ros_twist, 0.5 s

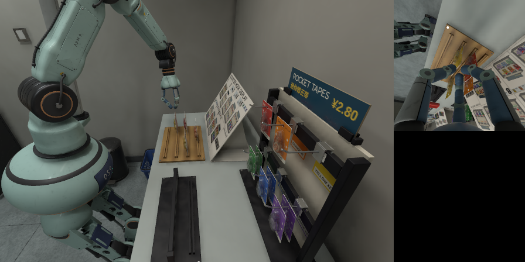R 324 320 141, 8 -21 -97, 100 -1 8, 10, tips 0 -16 147, 10 6 147, -10 6 147. Base. Camera 400 -563 530, 3 85 -53, 100 -5 -2

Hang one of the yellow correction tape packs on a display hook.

twist: {linear: {x: 0.009, y: -0.009, z: -0.046}, angular: {x: 0.01, y: 0.01, z: 0.00}}
gripper: {position: 0.018}
thumb: {thumb_x: 0.000, thumb_y: -0.002, thumb_z: 0.000}
index: {index_x: 0.010, index_y: 0.004, index_z: 0.000}
middle: {middle_x: -0.008, middle_y: 0.006, middle_z: 0.000}
cmd_vel: {linear: {x: 0.000, y: 0.000}, angular: {z: 0.000}}
